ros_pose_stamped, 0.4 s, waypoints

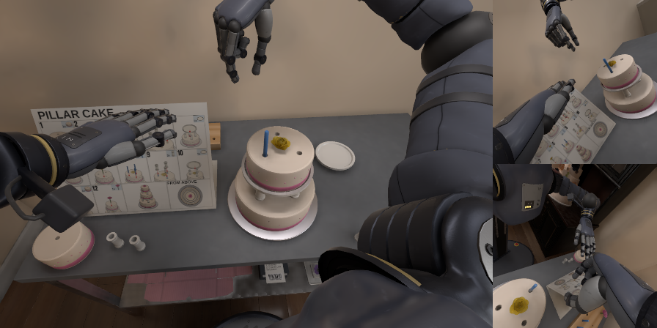R 431 -265 393, -3 2 -100, -5 100 3, 18, tips 15 24 124, 15 70 125, 7 42 73, -10 41 66, -21 39 59. L 406 -42 296, 15 -23 -96, -54 80 -28, 30, tips 55 -104 75, 26 -143 97, 4 -153 102, -18 -145 97, -40 -123 85. Base. Head -35 49. Camera 114 -45 584, 54 -38 -75, -57 -82 0
right_pose: {position: {x: 0.4309, y: -0.2647, z: 0.3925}, orientation: {x: 0.027, y: -0.999, z: -0.012, w: 0.015}}
right_gripper: {position: 0.0176}
right_thumb: {thumb_x: 0.0153, thumb_y: 0.0236, thumb_z: 0.1241}
right_index: {index_x: 0.0152, index_y: 0.0701, index_z: 0.1255}
right_middle: {middle_x: 0.0066, middle_y: 0.0425, middle_z: 0.0731}
right_ring: {ring_x: -0.0097, ring_y: 0.0407, ring_z: 0.0656}
right_little: {little_x: -0.0213, little_y: 0.0388, little_z: 0.0592}
left_pose: {position: {x: 0.4058, y: -0.0420, z: 0.2957}, orientation: {x: -0.289, y: 0.947, z: -0.135, w: 0.039}}
left_gripper: {position: 0.0297}
left_thumb: {thumb_x: 0.0551, thumb_y: -0.1036, thumb_z: 0.0745}
left_index: {index_x: 0.0264, index_y: -0.1434, index_z: 0.0966}
left_middle: {middle_x: 0.0042, middle_y: -0.1532, middle_z: 0.1017}
left_ring: {ring_x: -0.0175, ring_y: -0.1448, ring_z: 0.0974}
left_little: {little_x: -0.0399, little_y: -0.1229, little_z: 0.0851}
base: {forward: 0.0000, left: 0.0000, turn_left: 0.000}
head: {pan: -0.610, tilt: 0.854}

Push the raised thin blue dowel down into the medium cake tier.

right_pose: {position: {x: 0.4499, y: -0.2609, z: 0.4041}, orientation: {x: -0.002, y: -1.000, z: -0.016, w: 0.013}}
right_gripper: {position: 0.0180}
right_thumb: {thumb_x: 0.0154, thumb_y: 0.0237, thumb_z: 0.1241}
right_index: {index_x: 0.0151, index_y: 0.0698, index_z: 0.1254}
right_middle: {middle_x: 0.0066, middle_y: 0.0431, middle_z: 0.0739}
right_ring: {ring_x: -0.0098, ring_y: 0.0407, ring_z: 0.0657}
right_little: {little_x: -0.0211, little_y: 0.0389, little_z: 0.0593}
left_pose: {position: {x: 0.3865, y: -0.1848, z: 0.2760}, orientation: {x: -0.193, y: 0.956, z: -0.218, w: 0.043}}
left_gripper: {position: 0.0290}
left_thumb: {thumb_x: 0.0551, thumb_y: -0.1036, thumb_z: 0.0746}
left_index: {index_x: 0.0263, index_y: -0.1434, index_z: 0.0966}
left_ring: {ring_x: -0.0176, ring_y: -0.1446, ring_z: 0.0974}
